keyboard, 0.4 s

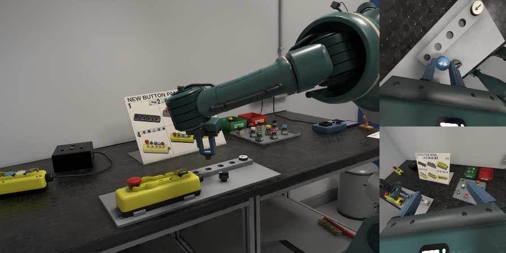R 454 24 1269, -78 44 44, 50 1 87, 110. L 38 350 1049, 12 97 22, 89 -1 -46, 32. Base. Camera 459, -2 24 97, 100 7 0

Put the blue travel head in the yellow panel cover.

L> a39 r14 s41 q15 j1 x11
